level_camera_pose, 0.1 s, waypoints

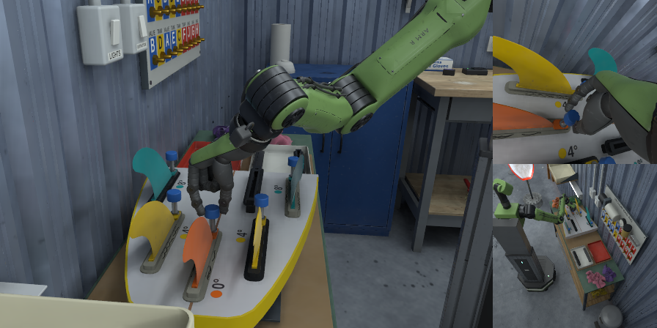R -51 326 640, -1 100 0, -81 0 58, 2, tips 2 35 124, 28 60 126, 7 44 69, -10 41 62. Base. Camera 485, 0 36 93, 100 -1 0
R487582410499600500419500558002t500500500i500500500m500500500r500500500 B500500500

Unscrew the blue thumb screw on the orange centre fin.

R487582410499600500419499558013t503491500i496507500m500500499
